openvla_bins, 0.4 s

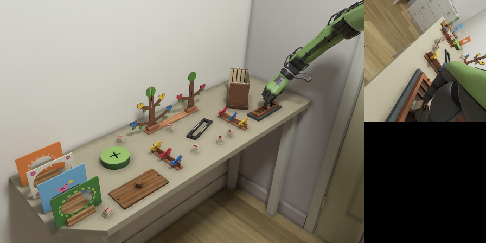R 379 -82 1580, -27 66 70, -71 36 -61, 4, tips 16 33 124, 16 60 125, 7 45 62, -10 43 56. Base. Camera 818, 2 -84 -54

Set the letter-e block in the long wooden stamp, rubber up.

128 129 129 129 128 129 0 127 118 132 126 138 132 128 128 128 128 128 128 128 128 128
